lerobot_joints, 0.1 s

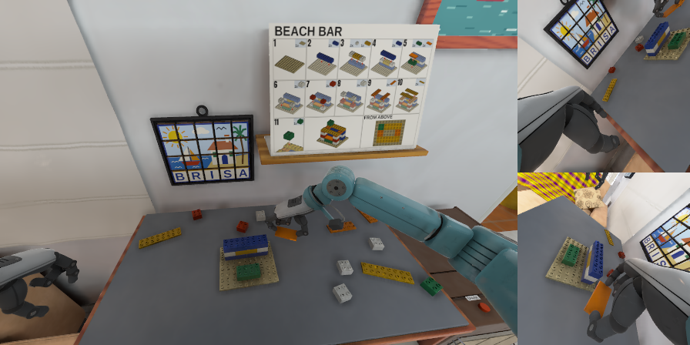R joints 53 52 -47 107 77 -66 -18, 494 -203 89, 0 0 -100, 52 86 0, 36, tips 15 12 112, 16 80 112, 6 45 65. L joints 90 84 -86 129 71 -53 26, 439 301 153, 0 0 -100, -91 42 0, 26, tips 15 -18 124, 15 -75 125, 6 -44 74. Torso joints 274. Base. Head -16 34. Camera 166 -25 548, 80 -23 -56, -28 -96 0
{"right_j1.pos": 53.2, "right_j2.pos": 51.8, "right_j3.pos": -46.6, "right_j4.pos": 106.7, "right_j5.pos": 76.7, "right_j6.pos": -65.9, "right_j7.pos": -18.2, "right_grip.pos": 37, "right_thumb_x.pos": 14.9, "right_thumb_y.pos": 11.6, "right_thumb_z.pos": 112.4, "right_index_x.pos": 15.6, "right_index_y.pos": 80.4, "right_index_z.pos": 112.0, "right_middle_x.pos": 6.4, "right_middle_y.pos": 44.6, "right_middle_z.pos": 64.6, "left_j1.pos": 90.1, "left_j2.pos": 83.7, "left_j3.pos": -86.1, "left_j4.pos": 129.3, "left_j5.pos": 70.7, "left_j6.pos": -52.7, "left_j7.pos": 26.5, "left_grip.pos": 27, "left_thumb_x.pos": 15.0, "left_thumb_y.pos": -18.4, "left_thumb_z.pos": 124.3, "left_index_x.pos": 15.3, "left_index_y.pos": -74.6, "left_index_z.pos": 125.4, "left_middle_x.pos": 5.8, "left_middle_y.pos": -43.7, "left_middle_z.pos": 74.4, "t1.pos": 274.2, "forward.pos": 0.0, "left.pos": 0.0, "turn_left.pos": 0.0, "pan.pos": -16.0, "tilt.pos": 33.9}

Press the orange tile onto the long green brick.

{"right_j1.pos": 56.4, "right_j2.pos": 45.5, "right_j3.pos": -49.4, "right_j4.pos": 109.3, "right_j5.pos": 77.2, "right_j6.pos": -70.4, "right_j7.pos": -20.0, "right_grip.pos": 21, "right_thumb_x.pos": 15.1, "right_thumb_y.pos": 15.8, "right_thumb_z.pos": 112.3, "right_index_x.pos": 15.4, "right_index_y.pos": 76.6, "right_index_z.pos": 111.5, "right_middle_x.pos": 6.4, "right_middle_y.pos": 44.6, "right_middle_z.pos": 64.5, "left_j1.pos": 90.1, "left_j2.pos": 83.7, "left_j3.pos": -86.1, "left_j4.pos": 129.2, "left_j5.pos": 70.7, "left_j6.pos": -52.6, "left_j7.pos": 26.4, "left_grip.pos": 27, "left_thumb_x.pos": 15.2, "left_thumb_y.pos": -17.9, "left_thumb_z.pos": 124.3, "left_index_x.pos": 15.1, "left_index_y.pos": -74.5, "left_index_z.pos": 125.3, "left_middle_x.pos": 5.7, "left_middle_y.pos": -43.7, "left_middle_z.pos": 74.6, "t1.pos": 274.0, "forward.pos": -0.1, "left.pos": -0.1, "turn_left.pos": 0.0, "pan.pos": -15.9, "tilt.pos": 33.9}
